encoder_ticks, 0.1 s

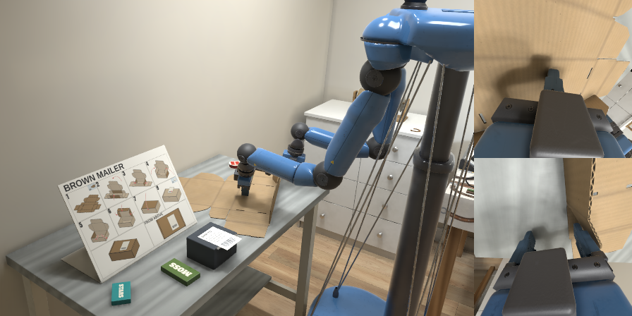R joints -12 -6 110 0 -96 -90, 415 -145 822, 13 3 -99, 97 21 13, 79. L joints -11 13 83 19 -83 22, 539 49 816, 15 -36 -92, 16 -91 39, 0. Torso joints 703. Base. Camera -23 1484 1590, 36 -85 -38, -92 -40 3
1915,1979,3297,2051,954,1019,79,1920,2197,2992,2268,1098,2302,0,703,0,0,2048

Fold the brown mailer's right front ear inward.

1883,2050,3236,2044,922,1050,80,1916,2200,2958,2262,1122,2296,0,702,0,0,2048
